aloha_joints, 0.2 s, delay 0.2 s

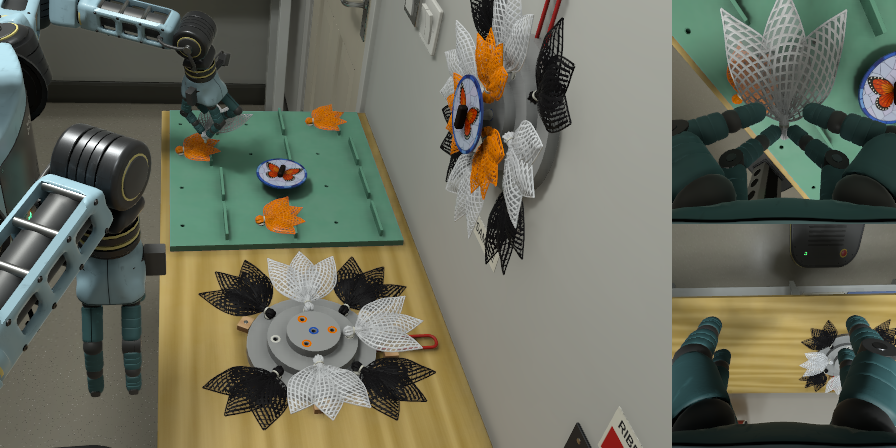R joints 3 99 38 143 -51 105 151, 249 -262 301, 0 0 -100, 0 100 0, 112, tips 19 -66 131, 19 66 131, -19 66 131, -19 -66 131. L joints 104 101 -110 118 -109 81 -16, 374 491 104, 14 20 -97, 82 -57 0, 28, tips 19 22 109, 19 -22 109, -19 -10 130, -19 11 130. Torso joints 689. Base. Camera 323 -842 926, 20 76 -62, 98 -16 11
[1.807, 1.768, -1.928, 2.061, -1.909, 1.414, -0.277, 0.25, 0.019, 0.022, 0.109, 0.019, -0.022, 0.109, -0.019, -0.010, 0.130, -0.019, 0.011, 0.130, 0.045, 1.725, 0.661, 2.495, -0.893, 1.839, 2.639, 1.00, 0.019, -0.066, 0.131, 0.019, 0.066, 0.131, -0.019, 0.066, 0.131, -0.019, -0.066, 0.131, 0.689, 0.000, 0.000, 0.000]

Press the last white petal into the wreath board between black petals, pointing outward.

[1.758, 1.333, -1.924, 2.131, -1.787, 1.588, 0.864, 0.25, 0.019, 0.022, 0.109, 0.019, -0.021, 0.109, -0.019, 0.002, 0.124, -0.019, -0.001, 0.125, 0.046, 1.723, 0.661, 2.494, -0.892, 1.841, 2.639, 1.00, 0.019, -0.066, 0.131, 0.019, 0.066, 0.131, -0.019, 0.066, 0.131, -0.019, -0.066, 0.131, 0.688, 0.000, 0.000, 0.000]
